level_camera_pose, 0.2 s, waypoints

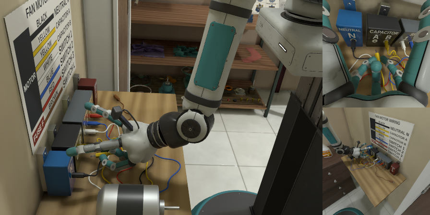R -111 497 566, -82 55 18, 51 53 68, 91, tips 0 -119 127, 112 -36 129, 9 19 149, 12 -17 93, -10 3 142. Base. Camera 556, 4 53 85, 100 -7 0
R472624392418555518551553568091t500500500i500500500m500500500r500500500l500500500 B500500500

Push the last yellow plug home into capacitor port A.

R472624391416551521550555566089m497498498l502501499
